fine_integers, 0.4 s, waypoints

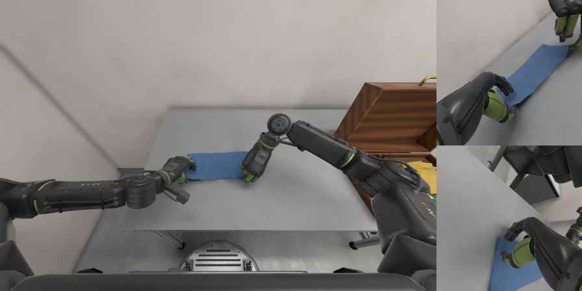R 400 -124 29, 27 20 -94, -90 40 -18, 32, tips 15 24 124, 24 70 125, 6 71 125, -10 40 66, -21 39 59. L 391 111 29, 25 -18 -95, -91 30 -29, 32, tips 15 -23 124, 24 -70 125, 6 -70 125, -10 -41 66, -21 -39 59. Base. Head 0 49. Camera 100 0 530, 66 0 -75, 0 -100 0
39954,-12383,2926,-15609,23277,174,3193,1496,2351,12392,2400,7021,12528,641,7065,12488,-975,4041,6637,-2130,3946,5899,39129,11148,2871,-17479,24474,-4478,3228,1486,-2301,12399,2356,-7017,12489,635,-7041,12533,-1017,-4057,6586,-2150,-3871,5936,0,0,0,-12,8505

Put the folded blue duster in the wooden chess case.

38838,-12819,4621,-15361,24012,412,3726,1500,1984,12391,2401,7398,12530,643,7438,12490,-976,4042,6639,-2108,3947,5912,38083,11559,4585,-17118,25600,-3516,3741,1481,-2047,12400,2359,-7405,12544,637,-7416,12535,-1022,-4068,6572,-2118,-3874,5935,2,-2,-1,-10,8504
